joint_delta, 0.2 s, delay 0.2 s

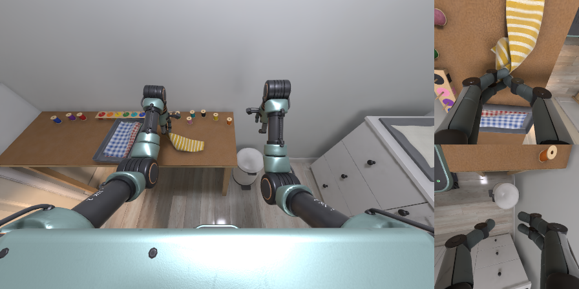R joints 31 -7 94 -10 -113 -2, 590 -207 181, 21 -5 -98, 98 0 21, 39, tips 0 -29 145, 12 27 146, -12 27 146. L joints 40 1 66 -4 -106 -2, 614 266 106, 0 8 -100, -100 0 0, 0, tips 0 3 142, 12 -5 145, -12 -5 145. Torso joints 741. Base. Head 0 56. Camera 126 0 710, 56 0 -83, 0 -100 0

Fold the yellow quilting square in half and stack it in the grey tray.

R500500500500500500501t500500500i500500500m500500500 L492535471519542485500t500484490i500514493m500514493 B500500500
